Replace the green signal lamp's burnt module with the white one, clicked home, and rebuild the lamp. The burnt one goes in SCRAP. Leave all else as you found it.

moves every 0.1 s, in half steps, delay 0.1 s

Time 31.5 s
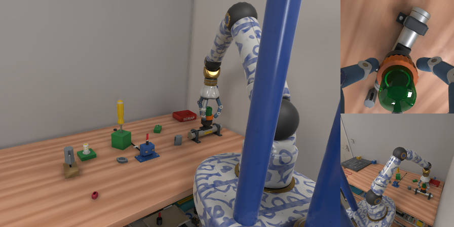C519 R551596523500600500556500417059t500463646i533519647m467519647e558489454

R500500500500480500500t500504500i497498500m503498500
R500500500500462500500i501500500m504498500
R500498500500432500500t500504499i495496499m506497499e524498505
R500500500500408498500t500510497i486490495m514493495
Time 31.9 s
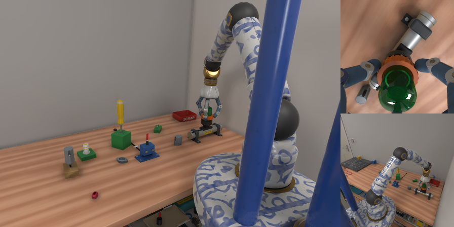C519 R551596523500600500572500431055t500465647i532519646m470517647e559489454

R500500500500396498500t500516494i478486491m521488491
R500498500500394500500i479487492
R500498500500392500500m520489492
R500496500502392500500
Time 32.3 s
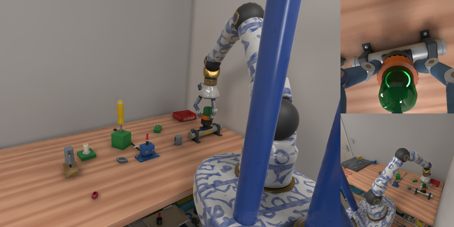C519 R551596523500600499600500499052t500467646i530518646m471516646e565489456

R500496500502390500500e534502504
R500496500500392500500
R500496500500394500500
R498496500500392500500
